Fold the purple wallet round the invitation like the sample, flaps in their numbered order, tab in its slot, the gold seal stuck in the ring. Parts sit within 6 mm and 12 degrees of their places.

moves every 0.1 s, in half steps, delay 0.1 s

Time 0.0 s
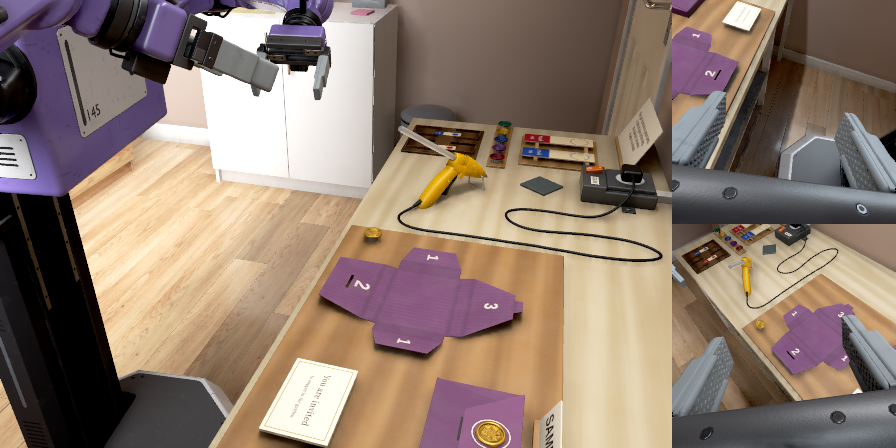C529 R473541414570551549560494420094e375552342 L477572493483551416402498519094e432547604

hold
B505500495
B519500481
B534499464
L510504495 B544498453
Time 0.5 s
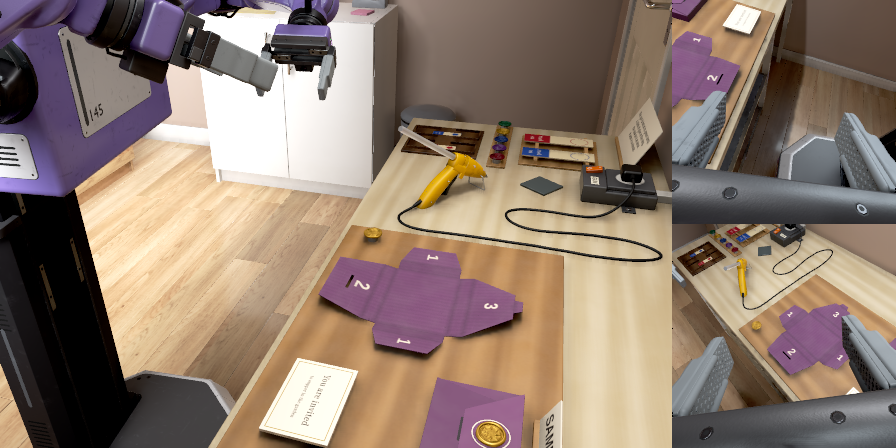C529 R475540409573551546556493417094e375552341 L483571487479551416403499523094e446547600

R511506493 B545498454
B536499465
B519500481
hold
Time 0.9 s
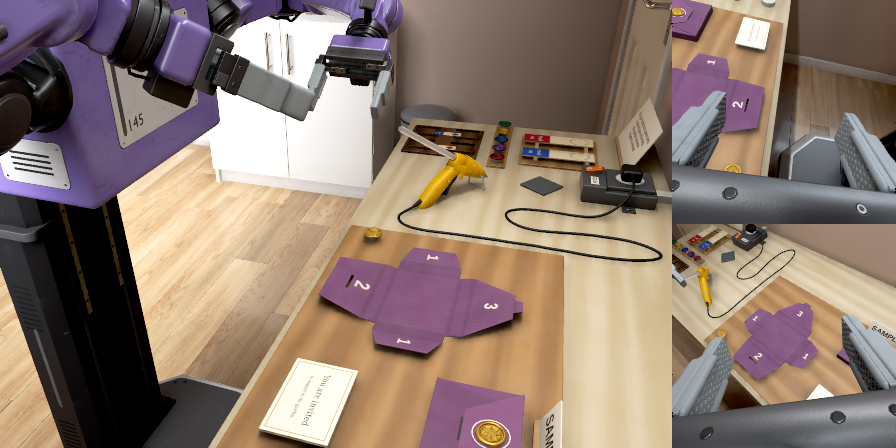C529 R484541393577552538547495412094e375552339 L500572471469551420406497534094e473547588

hold
hold
hold
R507502497
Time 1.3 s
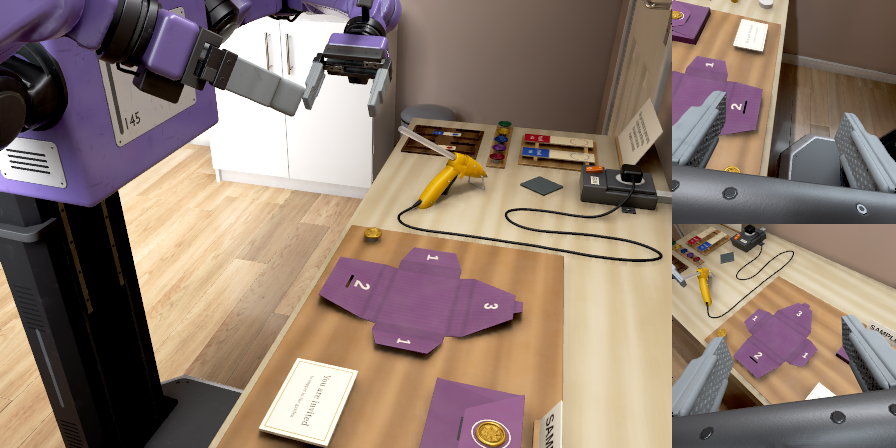C529 R482540395577551538547494412094e375552339 L499572472470551419406498534094e472547589

hold
hold
hold
hold
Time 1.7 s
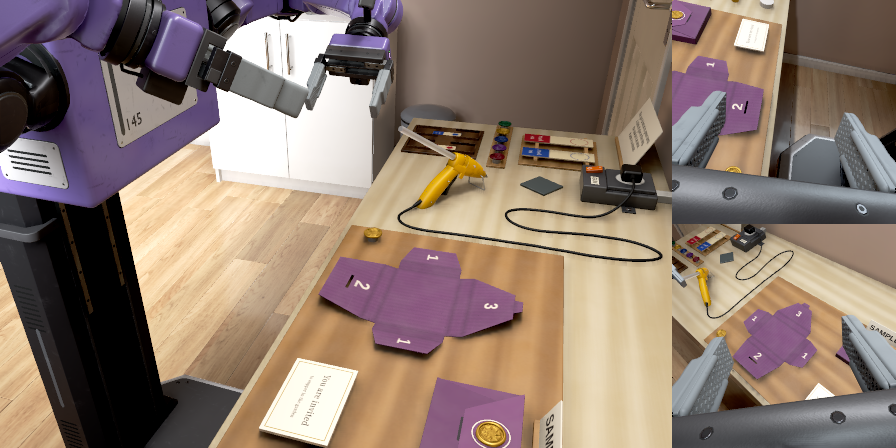C529 R482540395577551538547494412094e375552339 L499572472470551419406498534094e472547589

R502526492495492504500 L509502494502490501500
R504554486492486509500e489502503 L516504489503480502500
R504584479486476515500e489498503 L524506484507468504500
R505602473484472518500 L529508480509460505500
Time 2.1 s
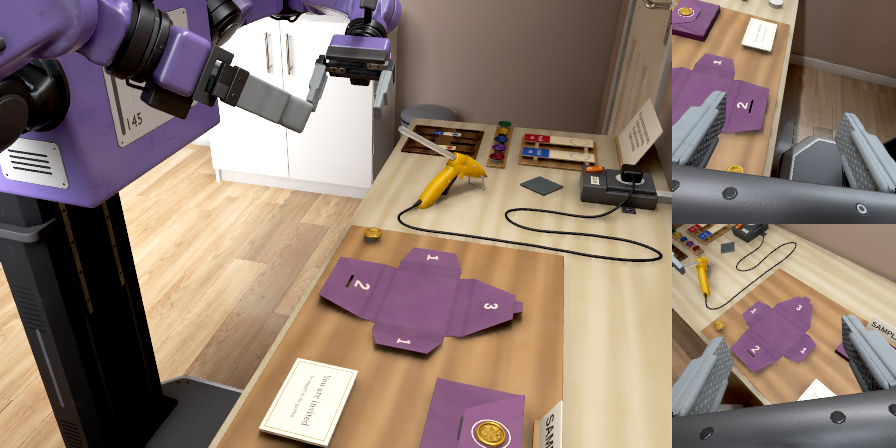C529 R483548393572556541553493416094e374552339 L501572471477552418403496525094e472547589

R507614469480468521500 L534510479511456505500
R508618467480468521500 L534510479511456505460
R505618468480468521500 L535512481512456507460
R505618468480466521500 L534512486514458508460
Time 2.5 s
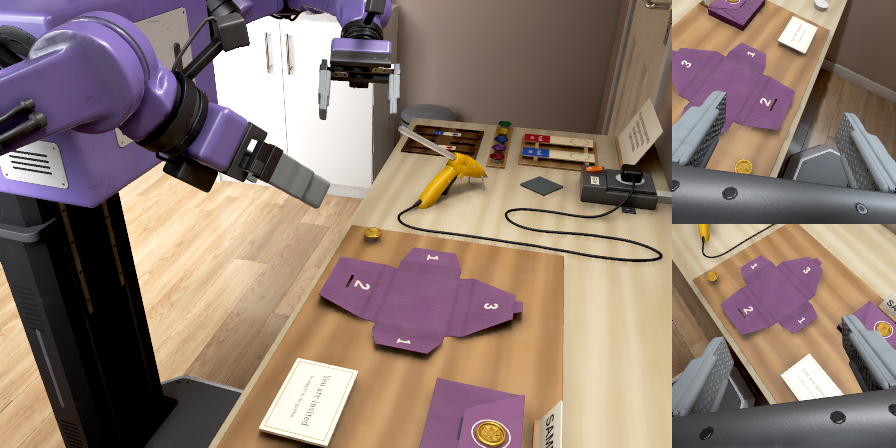C529 R484567387556569546569491428094e375549339 L507574467496557418400492499064e473546588

R505618465479466520500 L534514490516458512464
R505616465479466520500 L533514492518460513500
R506616464479468520500 L533516492519460514500
R506616464480468521500 L532516494519460514500
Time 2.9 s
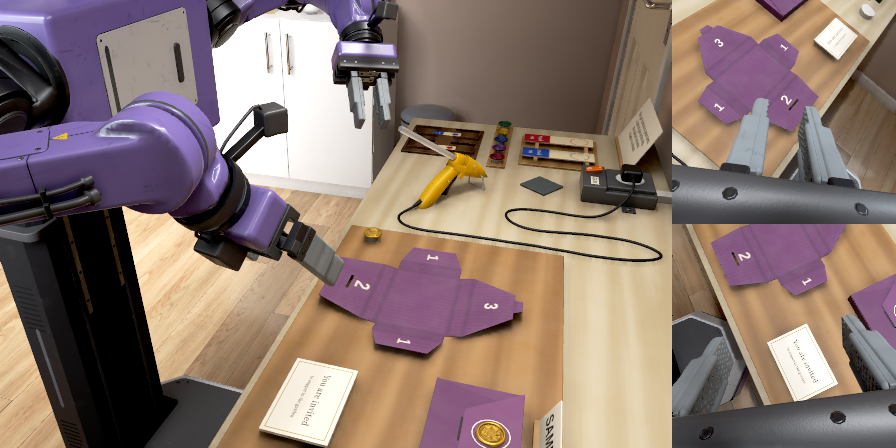C529 R485585382540578547582492443094e380543337 L512576466509564424403487477028e477542586

R506616464480468521500 L533516496521460515500
R505612465480468521500 L533516496521460515500
R504598470481472516500 L533516496521460515500
R504578474485478514500 L530516497519462514500
